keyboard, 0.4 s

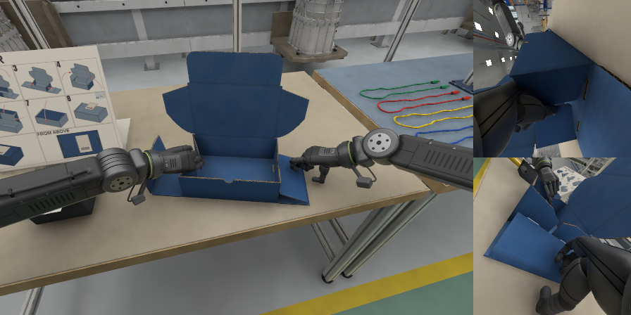R 181 465 396, -23 97 10, -88 -25 40, 27, tips 13 11 90, 13 66 90, 5 37 63, -8 34 56, -18 33 50. L -117 431 421, 17 59 79, -98 16 9, 0, tips 14 -51 100, 13 -60 105, 5 -39 55, -9 -36 47, -18 -35 42. Base. Head 0 45. Camera 472, 0 71 71, 100 0 0

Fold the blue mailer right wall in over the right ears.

R> a13 f3 w1 l1 index -1 2 1
